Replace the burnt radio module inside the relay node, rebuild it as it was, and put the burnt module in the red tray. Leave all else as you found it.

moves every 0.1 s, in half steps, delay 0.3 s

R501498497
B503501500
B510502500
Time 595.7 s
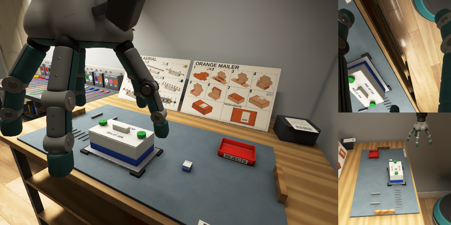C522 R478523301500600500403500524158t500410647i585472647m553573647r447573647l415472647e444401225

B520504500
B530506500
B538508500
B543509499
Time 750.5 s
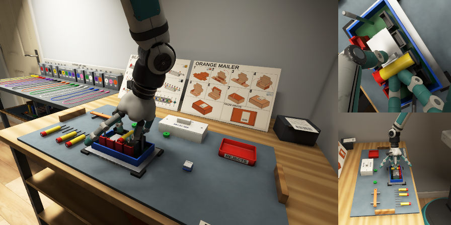C522 R473564358467593517583537459018t500472647i611464629m507509646r492509646l389464630e465422296

R501510497505500509500t500501499m500523508r501525508
R497508499502500506500t500502498m500505502r500506502
R494508500t500504497m500494498r500494498
Rt500505497m499490497r499489497
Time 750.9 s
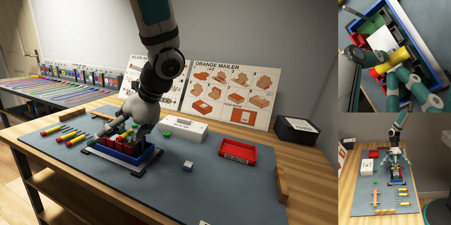C522 R475564357460590520581544461019t500471647i611464629m507509647r493509647l389464630e469424296

Rt500506498m500494498r499492498
Rm499495498r500494498
Rt500505500
Rt500503501
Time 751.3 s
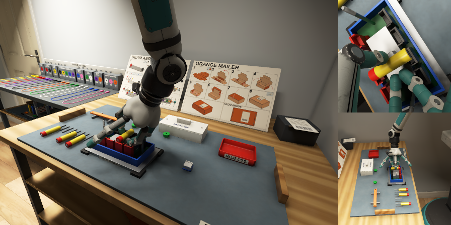C522 R474566357458588520579547461020t500472645i611464629m508511647r492511647l389464630e470426297

Rt500502502
Rt500501501
R501496497t500500501
R499492498t500499498
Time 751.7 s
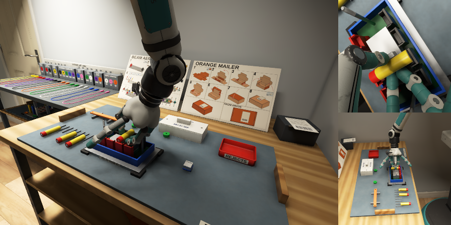C522 R474566357458588521579547461015t500474646i611464629m507507646r492506646l389464630e470426297

R499492498t500499497
Rt500499497
Rt500499500
hold
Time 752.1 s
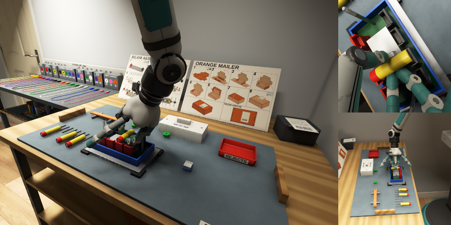C522 R474565357458588521579547461015t500472647i611464629m507506646r492506646l389464630e469425296

Rt500499502i501500500m498501501r502503501l498499500
Rt500503501m496499501
Rt500505500i501500500m496498501
Rt500506500m495495502r501501500
hold
Rt500506497i498500502m495494494r505495497l502501502
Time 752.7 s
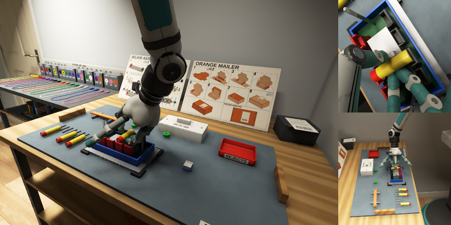C522 R474565357458588520579547461016t500473647i613464629m506507647r493508647l387463629e469425296

Rt500512493i494502505m492489488r508491493l505502504
Rt500516491m490487486r510488491l506502505
Ri494502505m490488488l506502505
R501494497i494502505r509490492l506502505
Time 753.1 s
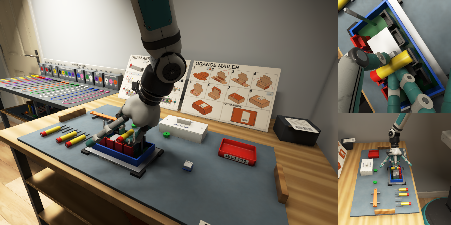C522 R474565357458588520579547461012t500476647i612464630m505506650r493507646l388464630e469425296

R501492497i494502505m489488490l506502505
R501490497i494502504l506502504
R499488498i494502504r509489492l506502504
R499486498i493502504m489489491l507502504
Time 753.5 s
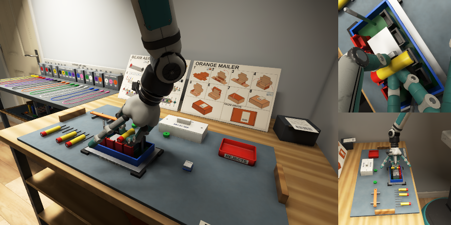C522 R474565357458588520579547461010t500477646i605466636m506506647r494506645l396466636e469425296

R499484498i493502504l507502504
R496480500i494502503r509489491l507502504
R485474501499498498500i495502503l506502503
R467468508498500494500i495501502l505502503
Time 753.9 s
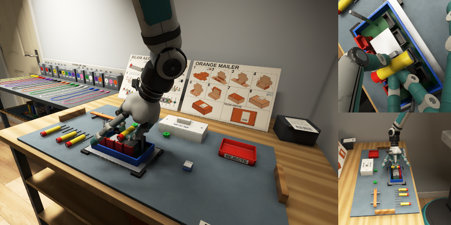C522 R474562357458588520579547461010t500477646i597469641m506506648r494506646l403469641e469424295

R444462517496500491500m489487489r510488491
R419454524492500486500
R401452527491500482500
R392470530490500480500
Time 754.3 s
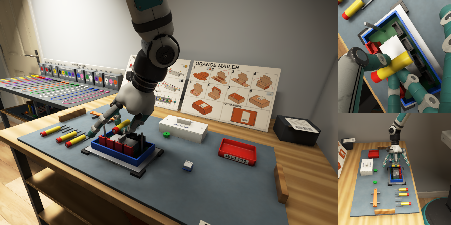C522 R469557359461590519581544461010t500477646i590471645m506506648r495506645l410471645e464420293

R389496534490500480500
R389526536490500480500
R391546533488500481500
R391554533488502481500
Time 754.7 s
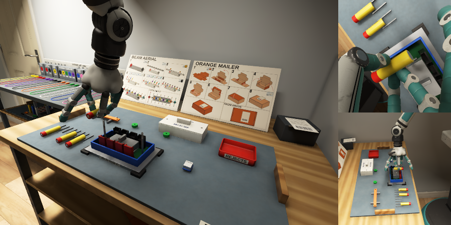C522 R447550365474596513586529458010t500477646i589471645m506505648r495506645l411471645e449413292

R392554532491502482500
R404550528494502483500
R421544522494500485500
R444536515496500491500
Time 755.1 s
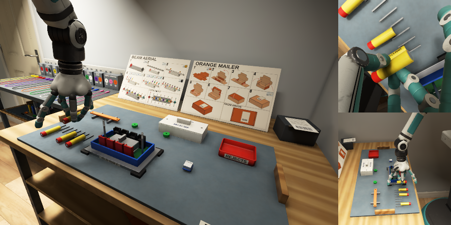C522 R423560373489599504589512456010t500477646i589471645m506505648r495506645l411471645e434420302

R467530508499500496500m487487489r508488491
R488528502499500498500
R497528499
R501526497
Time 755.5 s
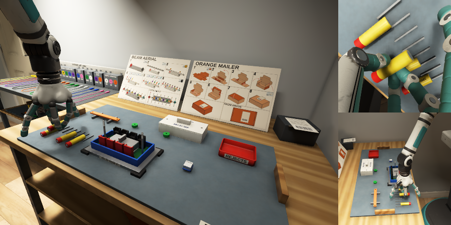C522 R407570378499600500590501456010t500477646i589471645m506505648r495506645l411471645e421430310

R501520497
R502512499
R501506497
R501502497
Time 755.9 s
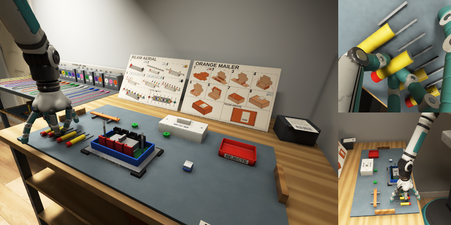C522 R406576378500600499590500456010t500476646i589471645m506505648r495505645l411471645e419435313

hold
hold
R501500497t500508497m494493495r505494496
Rt500501500m500499500r501500500
Rt500499500m500501500r500501500
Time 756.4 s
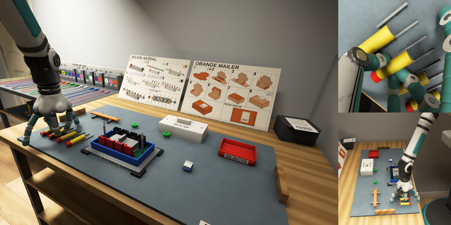C522 R406578378500600500590500456010t500476646i589471645m506505648r494505645l411471645e419437314

Rm501501499
Rt500500499m501501499r500501499
Rt500500499m501502500r500501499
R501494497t500497499m502504500r499502499
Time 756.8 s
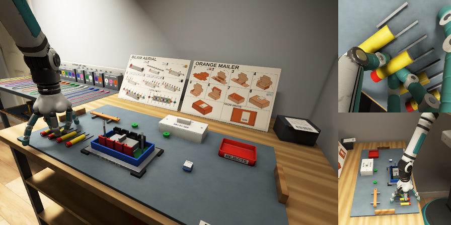C522 R406578378500600500590500456012t500475647i589471645m506506648r494506646l411471645e419437314

R503486497m503504501r499502500
R501472497i504499498m502503500r498503500l496499498
R501460497t500500501i512496494m502504500r497506501l487496493
R504454499i513496492m503506499r496508501l482494489
